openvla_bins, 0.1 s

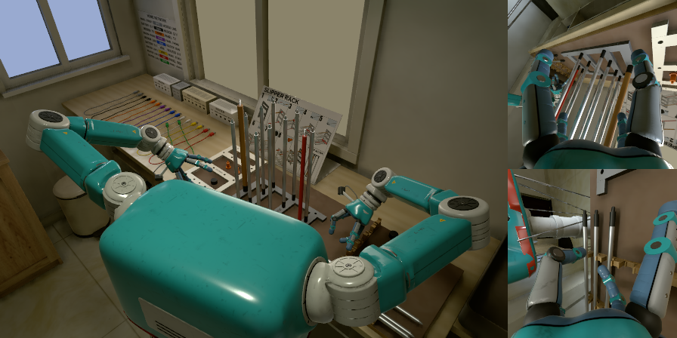R 252 200 1077, -63 75 19, 77 60 19, 28, tips 0 -21 123, 96 0 109, 0 21 123, -95 0 110. L -185 26 1223, 76 59 27, -54 34 77, 126, tips 0 73 123, 73 0 123, 0 -73 123, -73 0 123. Base. Camera 946, -3 -80 -61

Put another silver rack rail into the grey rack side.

131 136 126 142 119 106 58 128 128 128 128 128 128 128 128 128 128 128 128 128 128 128 128 128 128 255 128 128 128 128 128 128 128 128 128 128 128 128 128 128 128
